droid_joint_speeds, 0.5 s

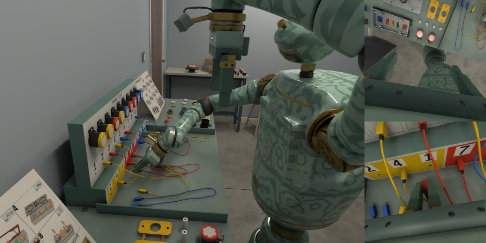R joints 69 30 -86 95 44 -80 101, 600 -131 62, 71 -1 -71, -2 -100 0, 12. L joints 159 43 -112 101 -91 133 -173, 348 220 491, 0 0 -100, 0 -100 0, 110. Torso joints 360. Base. Camera 432 711 620, -1 -93 -38, -100 0 4

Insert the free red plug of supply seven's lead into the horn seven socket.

[0.10, 0.58, 0.12, 0.48, 0.24, -0.04, -0.10, 1.00, 0.00, 0.00, 0.00, 0.00, 0.00, 0.00, 0.00, 0.00, 0.001, 0.000, 0.000, 0.000]
